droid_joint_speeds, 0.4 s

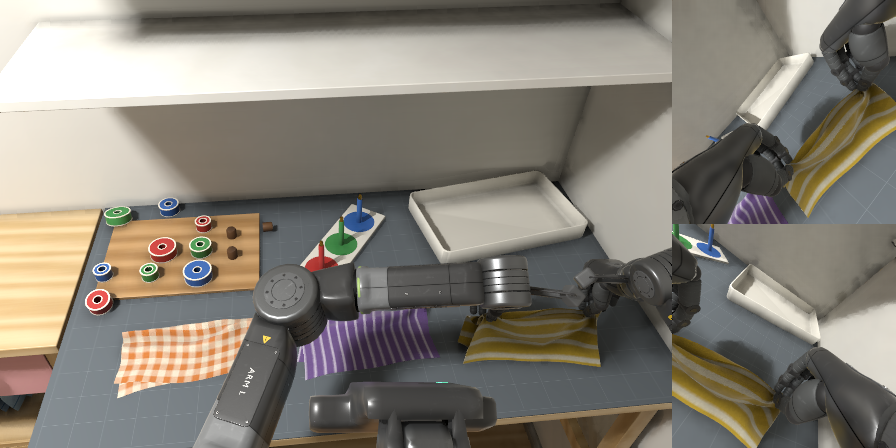R joints 116 47 -79 83 -99 73 -159, 675 -251 88, 0 0 -100, 96 28 0, 0, tips 16 39 123, 21 52 125, 4 50 125, -12 47 122, -27 49 109. L joints 121 2 -83 78 64 -92 78, 608 -83 88, 1 -1 -100, -100 -7 -1, 0, tips 17 -44 122, 22 -59 125, 4 -54 124, -12 -52 121, -27 -70 109. Torso joints 98. Base. Camera -63 11 855, 72 20 -67, 28 -96 1

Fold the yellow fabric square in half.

[-0.08, -0.14, -0.02, -0.20, -0.05, -0.10, -0.05, 1.00, 0.000, 0.000, 0.000, 0.000, 0.000, 0.000, 0.000, 0.000, 0.000, 0.000, 0.000, 0.000, 0.000, 0.000, 0.000, -0.09, 0.03, -0.04, -0.11, -0.07, 0.12, -0.11, 1.00, 0.000, 0.000, 0.000, 0.000, 0.000, 0.000, 0.000, 0.000, 0.000, 0.000, 0.000, 0.000, 0.000, 0.000, 0.000, 0.000, 0.000, 0.000, 0.000]
